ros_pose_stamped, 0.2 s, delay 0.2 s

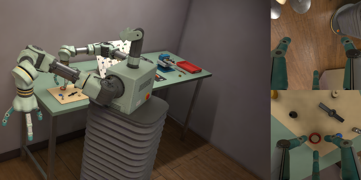R 587 -133 46, 0 0 -100, 4 100 0, 54, tips 0 -35 146, 31 17 146, -30 17 147. L 187 580 257, 0 0 -100, 0 -100 0, 142, tips 0 82 147, 71 -41 147, -71 -41 147. Base. Camera -564 1287 987, 35 -82 -45, -87 -46 18
right_pose: {position: {x: 0.5871, y: -0.1333, z: 0.0465}, orientation: {x: 0.021, y: 1.000, z: -0.001, w: 0.001}}
right_gripper: {position: 0.0541}
right_thumb: {thumb_x: 0.0000, thumb_y: -0.0354, thumb_z: 0.1461}
right_index: {index_x: 0.0305, index_y: 0.0172, index_z: 0.1461}
right_middle: {middle_x: -0.0301, middle_y: 0.0173, middle_z: 0.1466}
left_pose: {position: {x: 0.1868, y: 0.5802, z: 0.2565}, orientation: {x: 1.000, y: 0.000, z: -0.001, w: 0.001}}
left_gripper: {position: 0.1421}
left_thumb: {thumb_x: 0.0000, thumb_y: 0.0820, thumb_z: 0.1466}
left_index: {index_x: 0.0711, index_y: -0.0411, index_z: 0.1465}
left_middle: {middle_x: -0.0711, middle_y: -0.0410, middle_z: 0.1465}
base: {forward: 0.0000, left: 0.0000, turn_left: 0.000}

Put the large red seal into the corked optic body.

right_pose: {position: {x: 0.5876, y: -0.1351, z: 0.0234}, orientation: {x: 0.021, y: 1.000, z: -0.001, w: 0.001}}
right_gripper: {position: 0.0542}
right_thumb: {thumb_x: 0.0000, thumb_y: -0.0355, thumb_z: 0.1461}
right_index: {index_x: 0.0306, index_y: 0.0172, index_z: 0.1460}
right_middle: {middle_x: -0.0304, middle_y: 0.0172, middle_z: 0.1465}
left_pose: {position: {x: 0.1868, y: 0.5800, z: 0.2567}, orientation: {x: 1.000, y: 0.000, z: -0.001, w: 0.001}}
base: {forward: 0.0000, left: 0.0002, turn_left: 0.000}
